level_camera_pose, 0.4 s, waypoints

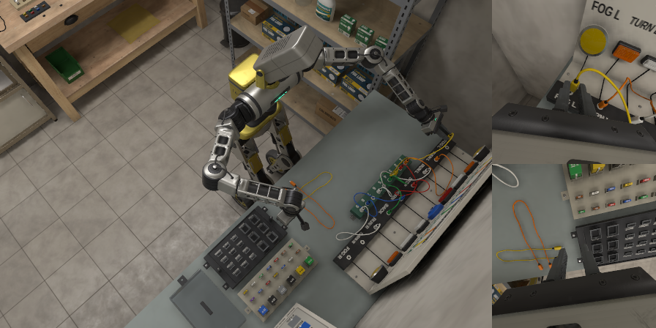R 105 1442 468, 0 100 0, -71 0 -71, 28. L 834 1511 872, 75 49 -43, -50 0 -87, 16. Base. Camera 2469, -4 89 44, 100 5 0
R526861367500600500429500429028 L708878468575549457450500413016 B500500500

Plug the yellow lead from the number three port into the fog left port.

L714888465576550458451500413000
